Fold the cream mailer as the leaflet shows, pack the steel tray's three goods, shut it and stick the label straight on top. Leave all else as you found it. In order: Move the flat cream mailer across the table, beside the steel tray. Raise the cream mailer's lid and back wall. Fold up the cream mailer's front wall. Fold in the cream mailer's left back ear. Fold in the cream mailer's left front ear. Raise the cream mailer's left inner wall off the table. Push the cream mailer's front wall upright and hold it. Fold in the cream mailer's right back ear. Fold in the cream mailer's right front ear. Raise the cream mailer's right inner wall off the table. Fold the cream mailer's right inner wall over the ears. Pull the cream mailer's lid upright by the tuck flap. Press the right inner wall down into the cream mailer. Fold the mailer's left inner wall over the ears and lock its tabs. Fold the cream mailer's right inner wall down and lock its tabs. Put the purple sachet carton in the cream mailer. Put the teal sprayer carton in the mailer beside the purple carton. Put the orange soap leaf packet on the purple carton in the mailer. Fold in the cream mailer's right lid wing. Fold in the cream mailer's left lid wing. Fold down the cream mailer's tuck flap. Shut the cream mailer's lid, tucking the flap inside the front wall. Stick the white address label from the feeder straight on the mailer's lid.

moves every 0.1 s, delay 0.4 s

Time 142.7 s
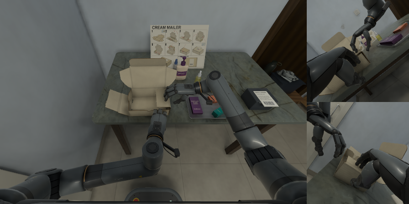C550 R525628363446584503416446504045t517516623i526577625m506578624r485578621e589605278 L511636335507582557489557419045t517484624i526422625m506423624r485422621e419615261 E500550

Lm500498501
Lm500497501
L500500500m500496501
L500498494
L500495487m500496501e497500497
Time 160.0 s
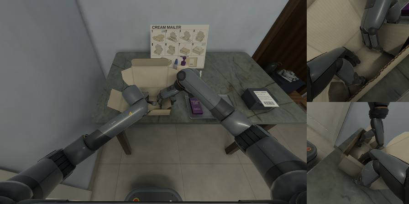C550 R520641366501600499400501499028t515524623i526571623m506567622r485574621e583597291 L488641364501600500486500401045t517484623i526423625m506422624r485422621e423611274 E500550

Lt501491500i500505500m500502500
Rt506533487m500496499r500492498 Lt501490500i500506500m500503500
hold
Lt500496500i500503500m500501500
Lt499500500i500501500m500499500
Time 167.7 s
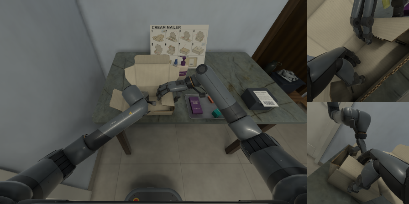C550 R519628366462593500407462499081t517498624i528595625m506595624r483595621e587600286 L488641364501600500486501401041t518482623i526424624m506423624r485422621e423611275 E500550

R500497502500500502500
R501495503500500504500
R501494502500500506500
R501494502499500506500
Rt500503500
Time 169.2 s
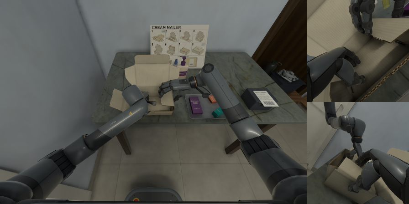C550 R520625367451587500413451499072t517500623i527588625m506588624r484588621e587601285 L488641364501600500486501401041t518482623i526424624m506423624r485422621e423611275 E500550

R504502501500500507500t501516499i500494499m500497499r500498500
R503501501500500507500t500508499i500497499r500495500
R503501501500500507500t500504499i500497500m500495500r501493500
R504502502500500507500t500504500i500497500m500495501r501493500
R504502502499500507500t500505500
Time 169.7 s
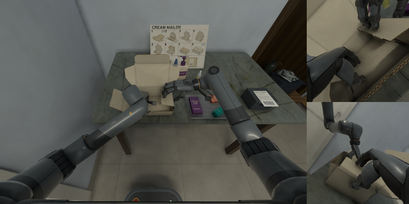C550 R523625366440580500420440499054t517512624i527579625m506584624r484583621e586603283 L488641364501600500486501401041t518482623i526424624m506424624r485422621e423611274 E500550

R503502501499499505500t500505500i500497500m500496500r500496500
R501503501t500501500i500502500m500499500r500503500
R500507501500500498500
R499511500500500494500
R499512499500500491500
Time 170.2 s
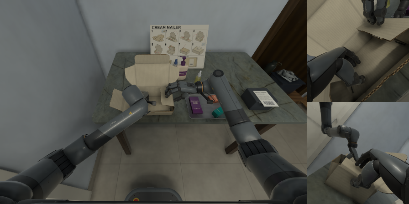C550 R525625367431572499428431500045t517516624i526575624m506578625r485574621e585604283 L488641364501600500486501401041t518482623i526424624m506423624r485422621e423611275 E500550

R498512499499500489500r500501500
R496513500499500486500
R495514500499500483500i500497500m500494500
R496515500499500482500i500495500m500491499
R496519500499500481500i499494500m500489500
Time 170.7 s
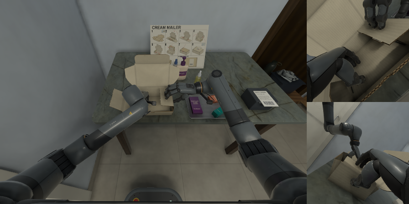C550 R525628366437577500423437499048t517516624i526579625m506582625r485577621e585604283 L488641364501600500486501401041t518482623i526424624m506423624r485422621e423611275 E500550

R495523500498500479500i499493500m500488499
R495528500498500478500i499492501m500487500
R495533500498500477500i499492501m500486500
R499504505499500500500i499492501m500487500 L499504505499500500500 B500500500
R502507506499500505500m500488500
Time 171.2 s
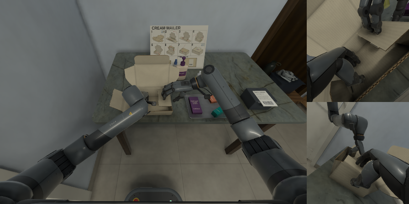C549 R523627368460592501408460498050t517516624i527581624m506583624r485578621e587600287 L487641365501600501486501401041t518480623i526422624m506423624r485422621e423611276 E500550

Rm500491499
Ri500501500 Li500499500
R502507500m500494499 L499504500
Ri500502500m500495499 L500501502500500500500 B500500500
Ri500502500
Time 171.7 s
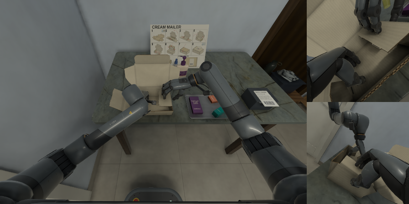C550 R522625367463593501407463497042t517516624i526574625m506575625r485578621e588599286 L488641364501600500486500401043t518484623i526424624m506423624r485422621e423611274 E500550

Ri500502500m500496500
Ri500502500m500497500
hold
R503508500499501501500m500497500 Lt499504501i500496501m500495501r500496501
R504508500498501504500m500497500 Lt499516501i501485502m500484502r499485502
R505509500498501506500m500497500 L499492500499498501500t500525500i502477501m500475501r498474501
R505509500498501507500m500497500 L499480499499495501500t500525497i502478498m500480500r498479499
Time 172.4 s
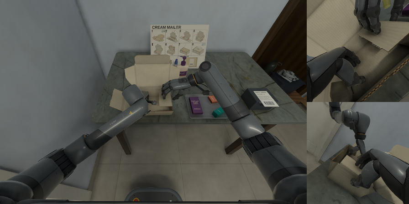C550 R523626367465593502407465497043t517516624i526577625m506575624r485578621e588599287 L488641364501600500486501401043t517483623i526423624m506423624r485422621e423611275 E500550

R505509499498501508500 L500471500499493500500t500515497i501486497m500484498r499487498
R504508499498500507500 L499469500498493500500t500507498r499494499
R503507499499500505500 L497470500498493500500
L495473499499492501500m500499500
Rm500493499 L489479497499491501500
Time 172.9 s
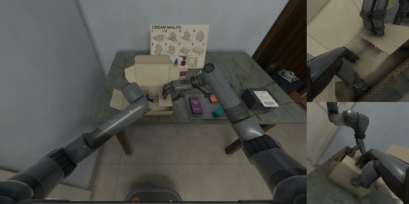C550 R524627367455589501411455499045t517517624i526577625m506578625r485578621e588601285 L487636364501600500490500401089t517506624i528400625m506401626r483399622e424610276 E500550

L483486495498491501500
Ri500499499 L478492494498491501500
Rm500492499 L477495493498491500500
L484497495498493500500
Rm500492499 L494499498
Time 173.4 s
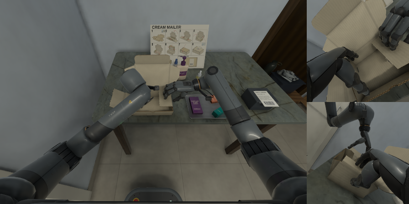C550 R524627367447585500415447500046t517517624i526578625m506579625r485578621e587602283 L483620362501600497507497400096t517513622i529394623m506393624r482393621e426608280 E500550

Ri500500501
Rm500492499
hold
hold
hold
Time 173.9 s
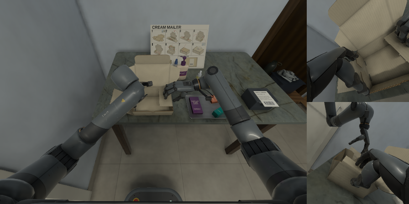C550 R524627367447585500415447500045t517516624i526577624m506579625r485578621e587602283 L476618360501600495518495402096t517513622i529394623m506393625r482393621e425609278 E500550

Rm500491498
Ri500501499 L500500500
hold
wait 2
Ri500500501
hold
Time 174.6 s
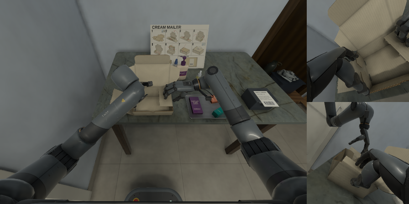C550 R524627367447585500415447500045t517516624i526578624m506578624r485578621e587602283 L475618360501600495518495402096t517513622i529394623m506393625r482393621e425609278 E500550

hold
Rm500491499
hold
hold
hold
Rm500491498
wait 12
Rm500492499
hold
hold
hold
hold
hold
hold
hold
hold
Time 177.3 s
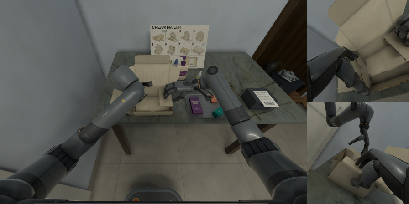C550 R524627367447585500415447500045t517516624i526578625m506578625r485578621e587602284 L475618360501600495518495402096t517513622i529394623m506393625r482393621e425609278 E500550

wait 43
L500501501
L498507503500501500500
L496513504e493500497
L497514503
L499511502
L500509501
L500510500
hold
Lm500496500
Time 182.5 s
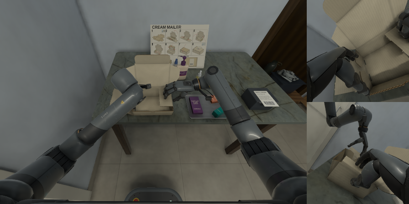C550 R524627367447585500415447500045t517516624i526578625m506578625r485578621e587602283 L474623361501600495517495402096t517513622i529394623m506393624r482393621e423609277 E500550

Rm500493499 Lm500494500
Rm500494499 L501506501m500493500
Lm500492500
Lm500491500
Lm500496500
Rm500494499 Lm500502500
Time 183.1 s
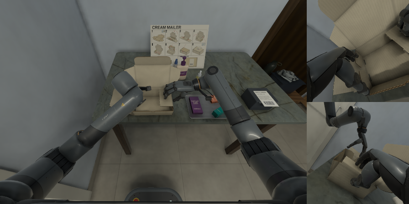C550 R524627367447585501415447500044t517516624i526578625m506577624r485578621e587602284 L474624361500600497518497402096t517513622i529394623m506397625r482393621e422610276 E500550

hold
Lm500503500
hold
hold
Rm500494500
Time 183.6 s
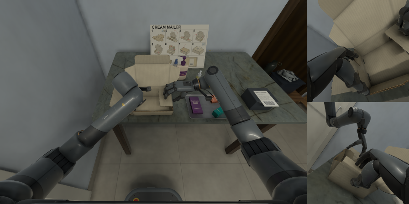C550 R524627367447585500415447500045t517516624i526578625m506577624r485578621e587602284 L474625361501600495517495402096t517513622i529394623m506391625r482393621e423610275 E500550

hold
L500501501
hold
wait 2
Rm500494499
hold
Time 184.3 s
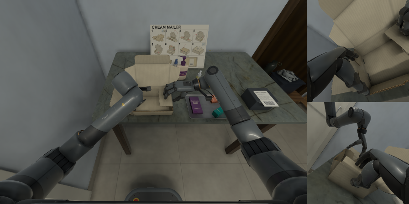C550 R524627367447585500415447500045t517516624i526578625m506578625r485578621e587602284 L474625361501600495517495402096t517513622i529394623m506393625r482393621e423610275 E500550

hold
hold
hold
hold
hold
hold
hold
hold
hold
hold
hold
hold
hold
hold
hold
hold
hold
hold
Rm500495500
hold
hold
hold
hold
hold
hold
Rm500494499
hold
hold
hold
hold
hold
hold
hold
hold
hold
hold
hold
hold
hold
hold
hold
hold
hold
hold
Rm500495500
hold
hold
hold
hold
hold
hold
hold
Rm500494499
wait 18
Rm500495500 L500490501t500492502i500502501m500502500r500502500
L500481501500502500500t500486502i499507501m500508500r501507500
L500483502500508499500t500483501i499511501m500512500r501512500
L498490504500515498500t500487500i499512500m500512500r501511500
L497495506501520497500t500489500i499511500m500512500r501511500
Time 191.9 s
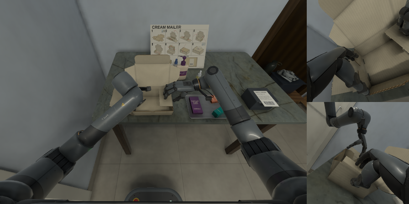C550 R524627367447585500415447500045t517516624i526578625m506578624r485578621e587602284 L474625361501600495517495402096t517513622i529394623m506393625r482393621e423610275 E500550

L497498508502524497500t500488500i499512500m500512500r501511500
Rm500494499 L498500508501525497500t500492500i499512500m500512500r501511500
L498501508501524497500t500494500i499512500m500512500r501511500
L498501508502524496500t500497500i500505500m500505500r501510500
L498501508501524496500i500504500m500505500r500505500
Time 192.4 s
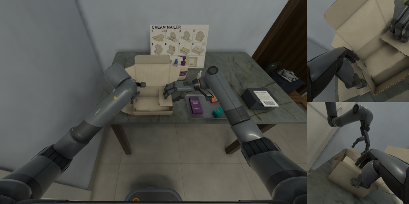C550 R524627367447585500415447500045t517516624i526578625m506578625r485578621e587602284 L473618363502600496492496400065t517492624i527411625m506410625r483409621e417607276 E500550

L498501508501524496500t500498500m500503500r500503500
L498501508501525496500i500503500m500502500
L498500507501524497500t501490499i499507499m500503499
L498500508502524497500t500498500i500501500m500501500
L498501508501524496500t500501500i500498500
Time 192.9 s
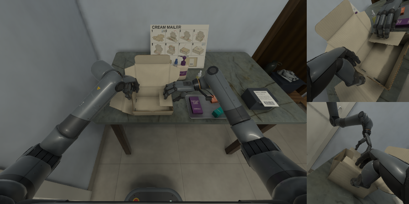C550 R524627367447585500415447500045t517516624i526578625m506578624r485578621e587602284 L473618366506600496451500413045t517484624i526423625m506422625r485423621e413604277 E500550

L497501508501525496500
L498501508501525497500
L498501508501524497500
L498502508501524497500
L498504508502523497500
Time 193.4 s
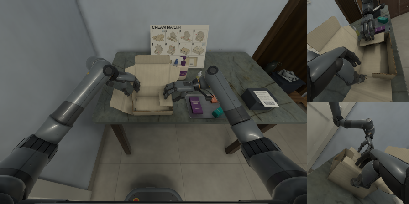C550 R524627367447585500415447500045t517516624i526578625m506578624r485578621e587602284 L472618370510599496417506444037t517479623i526427625m506425625r485424621e411598283 E500550

Rm500495500 L499509506501516498500
L500514504500509499500
L500518504
L500520504
L500522504
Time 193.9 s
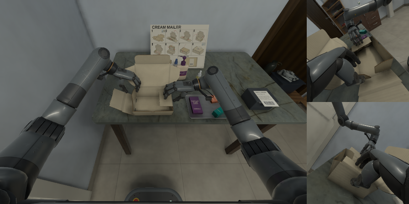C550 R524627367447585500415447500045t517516624i526578625m506578624r485578621e587602283 L470620374514599493401513491040t517481623i526425625m506425625r485424621e418589295 E500550

L500522504
L500514503
hold
hold
hold
